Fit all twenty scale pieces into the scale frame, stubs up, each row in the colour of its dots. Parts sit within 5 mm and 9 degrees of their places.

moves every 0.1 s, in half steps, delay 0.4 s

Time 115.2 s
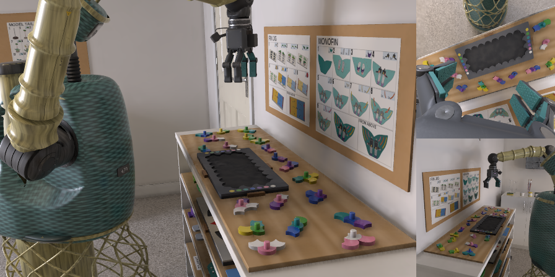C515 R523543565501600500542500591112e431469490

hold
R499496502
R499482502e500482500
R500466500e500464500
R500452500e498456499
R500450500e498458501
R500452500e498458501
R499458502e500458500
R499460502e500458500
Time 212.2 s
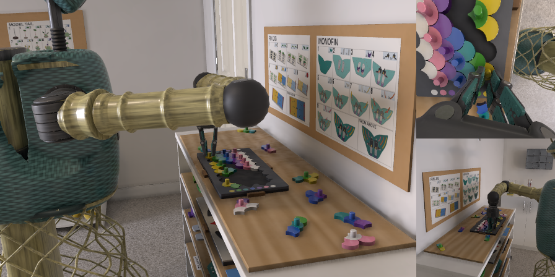C515 R496610614500600500400500507016e520548496

R500472500e499486498
R502470509500500500512e502490509
R508472523e506490524
R520478549e512488549
R532486581e518490578
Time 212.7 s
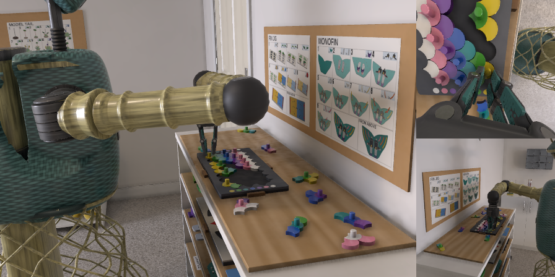C515 R496608614500600500400500507018e520547496

R541492602e520496601
R543494609e517496604
R542494607e512496601
R542496605e508498602
R542496607e504500599
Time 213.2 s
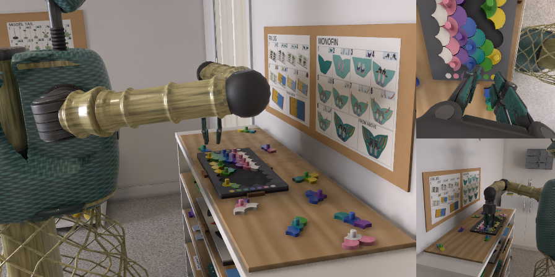C515 R500601624500600500400500507030e523544507

R541498609e500500599
R542500607e496502598
R542502605e492504597
R542502607e487504600
R542504607e482504603
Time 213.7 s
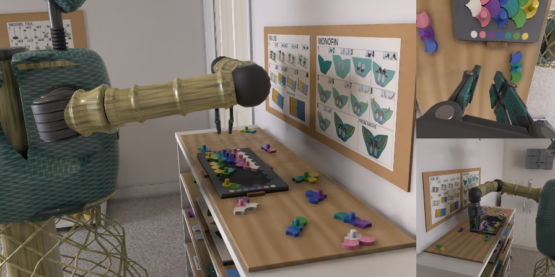C515 R513600653499600499400499507030e526543535

R543504607e478506606
R543506607e472506604
R542512605e467510607
R542518605e460516609
R534524588e461518597
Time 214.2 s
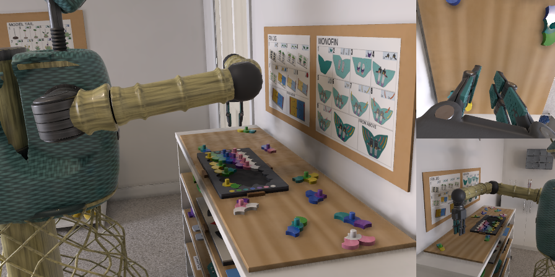C515 R524600682499600499400499507030e523544563

R520530555e474516559
R512522526e488514528
hold
hold
hold
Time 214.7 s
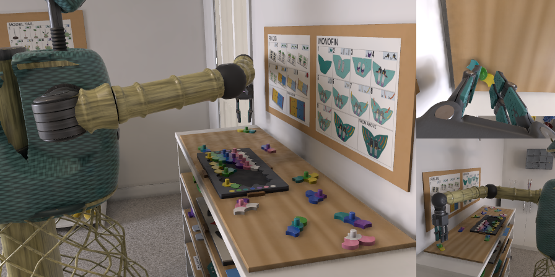C515 R535603708499600499400499507030e514548593

hold
R500510500
R500520500
R500526500
R501522498500500500492
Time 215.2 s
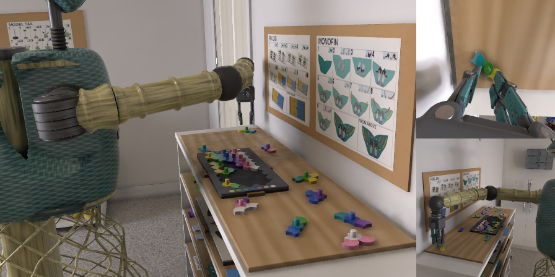C515 R537607713500600500400500507030e512550596

R500514500
R500506500500500500471
hold
hold
hold
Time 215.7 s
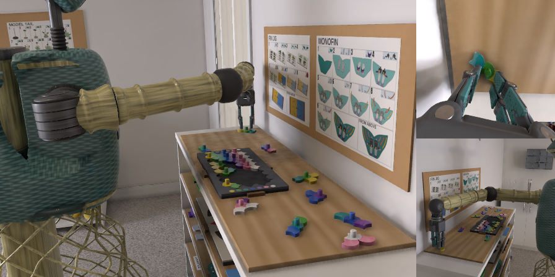C515 R537611713500600500400500507030e512552596

R500498500
R500492500
R500482500
R500468500e499490502
R499460498
R495460482
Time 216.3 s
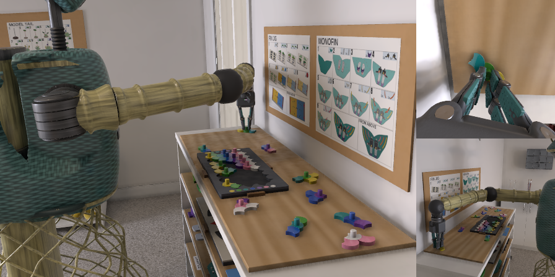C515 R537612713500600500400500507012e512552596

R488464461
R479474426500502500500e535482418
R471484395e544492390
R468492380499502502500e542496375
R467492377499504504500e535496379
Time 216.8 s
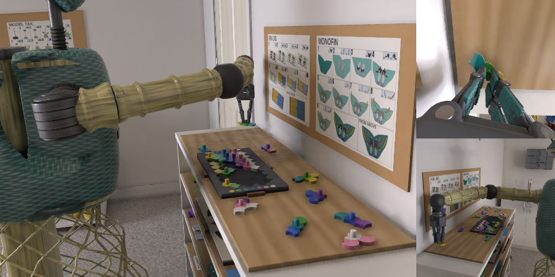C515 R537603711500600500400500507012e513548594

R465496378e527494379
R465496378497502503500e519494383
R465498377e513498381
R466498379498504501500e508498388
R466500379e502498387
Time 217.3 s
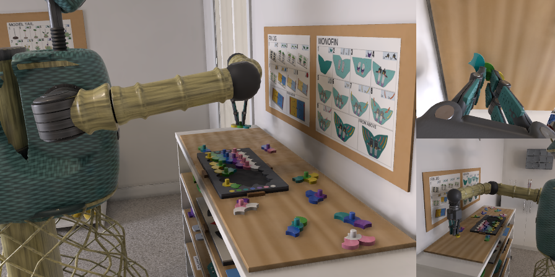C515 R528600682501600501400501509012e523544565

R466500379497502503500e496498385
R466502379497502503500e490500383
R466504379498504501500e485502380
R465504378e479506385
R465506378498502501500e473508385
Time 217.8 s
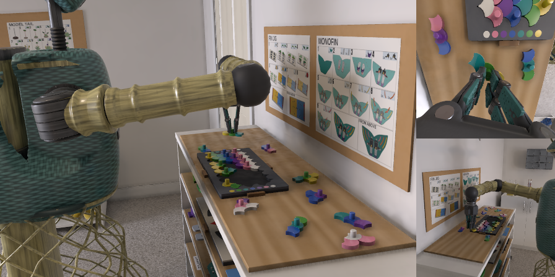C515 R519599652501600501401501511012e526543532

R466508379e466508381
R469508386499502502500e459504390
R476508419e468506419
R487510455498502501500e482508458
R496520484e495512486
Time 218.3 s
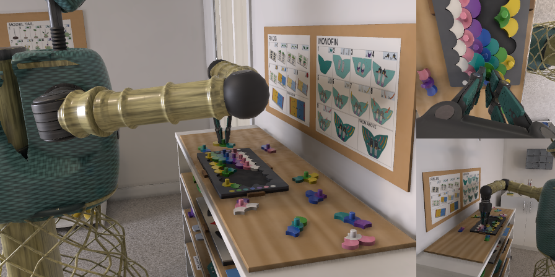C515 R509600616501600501401501514012e521544499

R499526496
R498518499
R498506499
hold
hold
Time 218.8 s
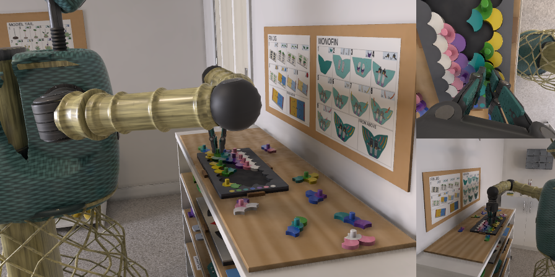C515 R504604600500600500401500515012e514546481

R501502502
R501508502500502500500
R500510500
R500510500
R500510500
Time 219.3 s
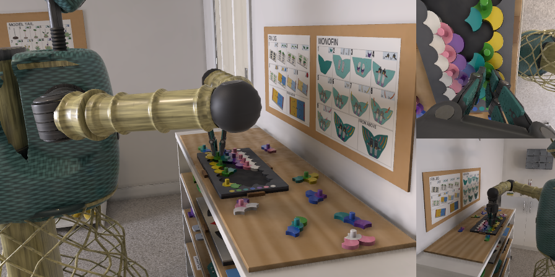C515 R504606600500600500401500515012e514547481

R499508502
R499506502
R498508499
R498508499
hold
